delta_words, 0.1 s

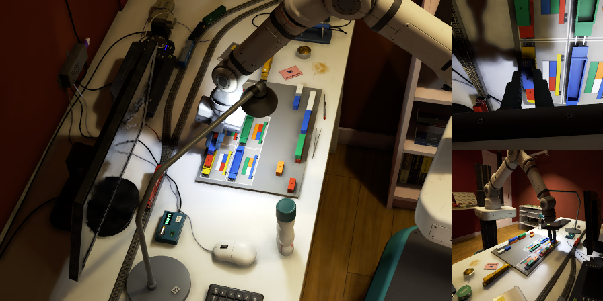R -84 1369 1245, -23 97 -5, 95 21 -23, 14. Base. Camera 1421, -3 75 66, 100 4 0

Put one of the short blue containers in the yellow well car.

R down 4 near 2 close 3
